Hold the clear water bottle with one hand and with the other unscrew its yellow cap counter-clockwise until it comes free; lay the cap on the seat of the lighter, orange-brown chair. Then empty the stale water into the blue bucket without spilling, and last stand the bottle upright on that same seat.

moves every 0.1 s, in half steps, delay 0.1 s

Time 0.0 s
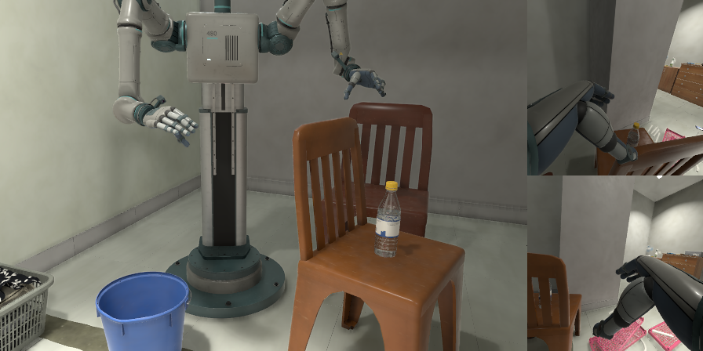C515 R449545533575565488534447422093t515490622i521603619m504605623r487605619l472601598e403450582 L581519597474563427419527552093t515510622i521397619m504395623r487394619l472398598e547424618

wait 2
Li501500500r500508502l500502501
Li502500500m501500500r500536501l501519507
Li502500500m502500500r501558485l504543503
Lr503559464l508559481
Lr504536463l509547467
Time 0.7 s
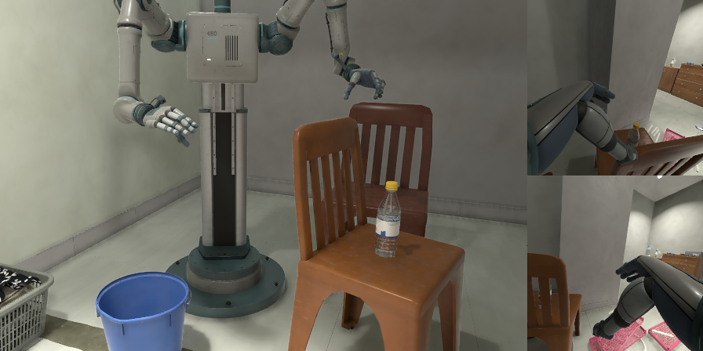C515 R449545533575565488534447422093t515490622i521603619m504605623r487605619l472601598e403450582 L581519597474563427419527552093t515510622i523397619m505395623r487444614l474431605e547424618

Lr503514474
Ll502506489
Lt500499500i500501500m500501500r500501494l502501495
L499500494t500488500i500511503m500512500r500501497
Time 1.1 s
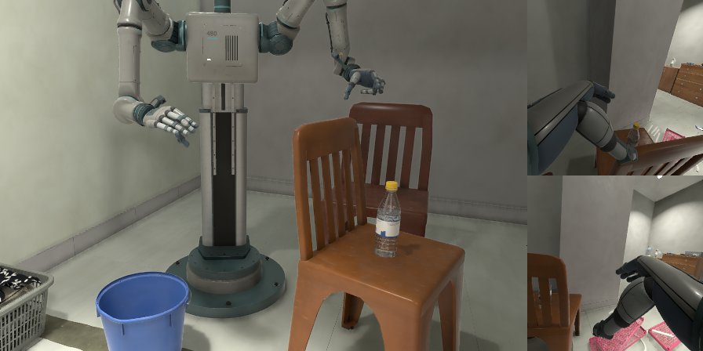C515 R449545533575565488534447422093t515490622i521603619m504605623r487605619l472601598e403450582 L581519597474563427419527552093t515510622i523397619m506395623r492468581l481467574e547424618

L499498486501498496500t500488500i500510503
L498496470504494491500t500489500m500511500l501500499
L497494452506490487500t500488500i500512502m500512500
L495492432509488482500t500495500i500501500m500502500r500500499
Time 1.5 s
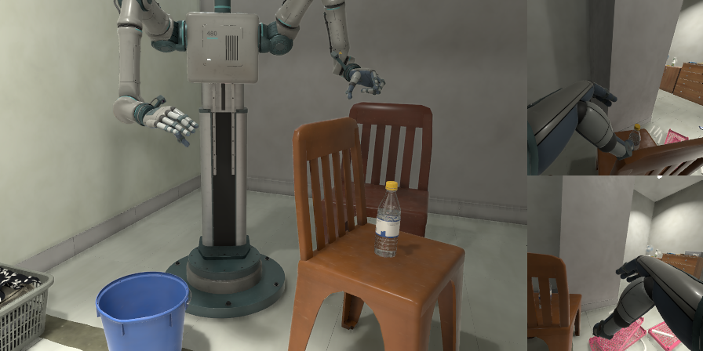C515 R449545533575565488534447422093t515490622i521603619m504605623r487605619l472601598e403450582 L581519592479566427418529550074t515497622i523407622m506408623r491469579l482467571e539423614

L494488418510486478500t501480498i500508501m500509499r500501496l501501497
L493486408511484473500t500500499i500505500m500504500r500500499l501500500
L492488406511482473500t500502500
L494488405511480473500t499505500
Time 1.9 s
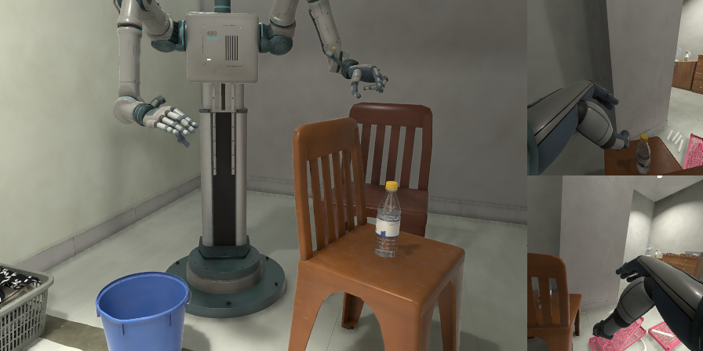C515 R449545533575565488534447422093t515490622i521603619m504605623r487605619l472601598e403450583 L581517574499573432419540544055t515486621i523416623m506417623r492469577l482468570e517422609

L496488407511480473500e438496504
L496490413512482475500t501490499i500506500m500507499r500500499l501500499e472492512
L497492429508486480500t502477496i499513499m500513497r500501496l501501496e489494506
L498492449505490485500t500502501i500498500m501498500r499500500l500500501e494500501
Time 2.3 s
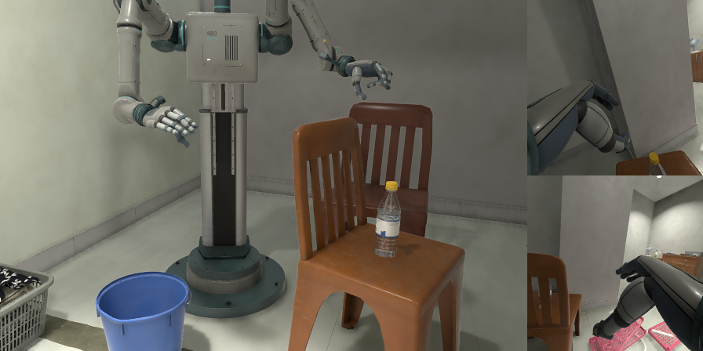C515 R449545533575565488534447422093t515490622i521603619m504605623r487605619l472601598e403450583 L581515556521577439422551537048t515483621i523421623m506421623r492469577l482468570e509422610

L500494465504492491500r500500501l500499502e496502499
L499498482503496495500m500492501e498500498
Lt500505500
hold
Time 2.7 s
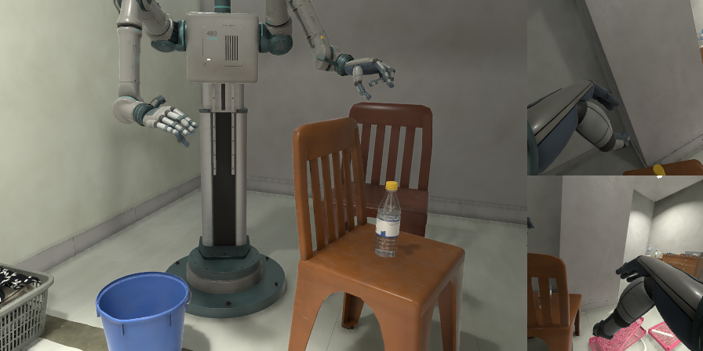C515 R449545533575565488534447422093t515490622i521603619m504605623r487605619l472601598e403450582 L581514549528577443424554535056t515487622i523417623m506417623r492469578l481468571e508422610

hold
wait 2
L501500496
L502502491502498498500e512500500
L504506487503498495500e520498500
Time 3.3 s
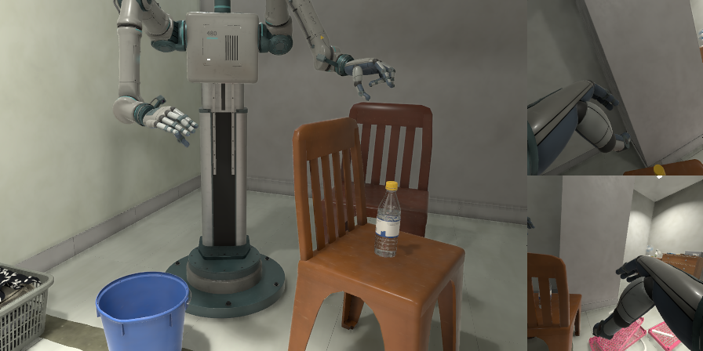C515 R449545533575565488534447422093t515490622i521603619m504605623r487605619l472601598e403450582 L581514549528577443424554535056t515488622i523417623m506417623r492469578l482467571e509422610

L505508483507498493500e527500501
L506510478509496492500e533500500
L507510474509496492500e539500501
L507512472511494494500e545500502
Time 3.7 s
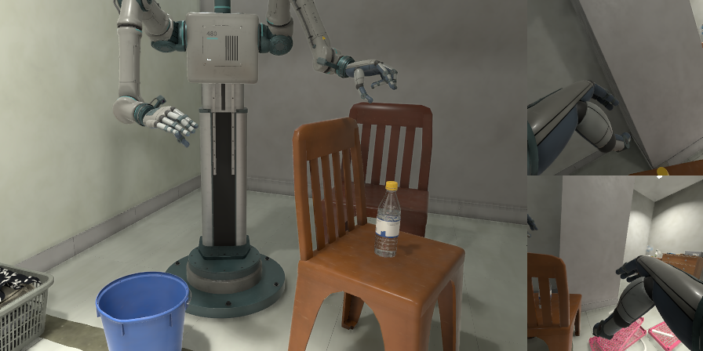C515 R449545533575565488534447422093t515490622i521603619m504605623r487605619l472601598e403450583 L582516545534578447426556536056t515488622i523417623m506417623r492469578l482467571e516422610

L508512470515492495500e551502502
L508512470517492495500e556504504
L509514472518492497500e558508507
L509514472520490500500e561510511
